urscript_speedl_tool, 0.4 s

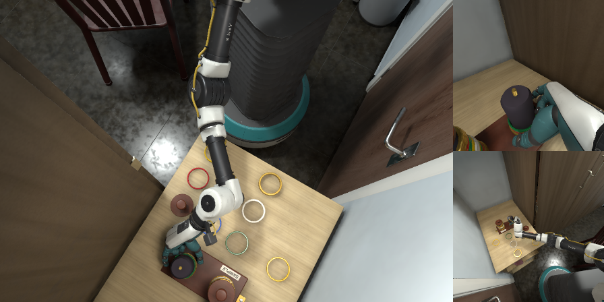R -111 1030 -56, 5 73 -69, -100 0 -7, 55, tips 15 -1 125, 15 95 126, 6 44 73, -9 40 64, -21 40 57. Base. Camera 1080, 1 97 25, 100 -1 0

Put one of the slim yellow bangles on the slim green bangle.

speedl(in_tool([-0.089, -0.029, -0.115, 0.00, 0.00, 0.00]), a=5)
rq_move(107)
set_thumb([0.000, 0.000, 0.000])
set_index([0.000, 0.000, 0.000])
set_middle([0.000, 0.000, 0.000])
set_ring([-0.001, -0.001, 0.004])
set_little([0.000, 0.000, 0.000])
set_base([0.000, 0.000, 0.000])
